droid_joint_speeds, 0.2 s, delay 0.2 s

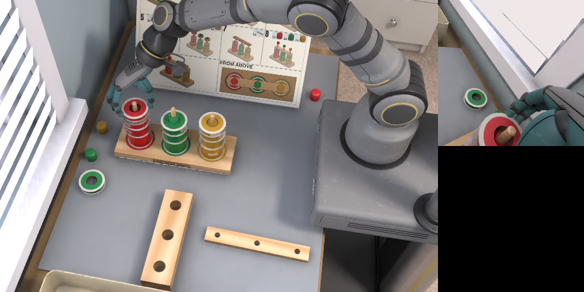R joints -5 36 -19 90 62 44 -71, 579 21 913, -8 18 -98, 91 43 0, 51, tips 13 7 105, 20 70 105, 5 70 105. Torso joints 526. Base. Camera 296 720 1848, 8 -56 -83, -99 -16 2

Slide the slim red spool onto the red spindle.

[0.00, 0.00, 0.00, 0.00, 0.00, 0.00, 0.00, 0.33, -0.004, -0.079, 0.005, 0.005, 0.049, 0.004, -0.001, 0.036, 0.005, 0.000, 0.000, 0.000, 0.00]
